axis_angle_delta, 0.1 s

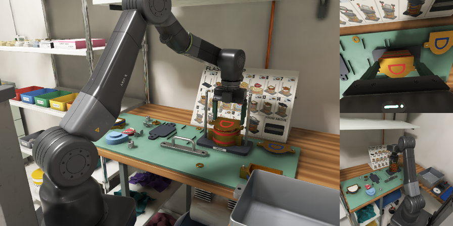R 513 -389 109, 1 0 -100, -33 -95 0, 96. Base. Camera -401 -357 448, 92 20 -33, 20 -98 -2

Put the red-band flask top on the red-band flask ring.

position: -0.3 0.1 0.0; rotation: 0.25 0.97 0.00 0.8; gripper: 8.6
base: 0.0 0.0 0.0
